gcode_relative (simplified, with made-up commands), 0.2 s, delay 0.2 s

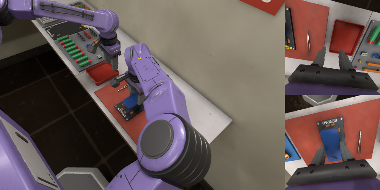R 508 17 851, 0 0 -100, 9 100 0, 47. L 546 225 864, 0 0 -100, 8 100 0, 44. Base. Camera 215 -264 1406, 46 39 -80, 71 -70 6

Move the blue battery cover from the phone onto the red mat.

T1 G91 G1 X21.0 Y-35.4 Z-11.3 A0.0 B0.0 C0.0 S38.2
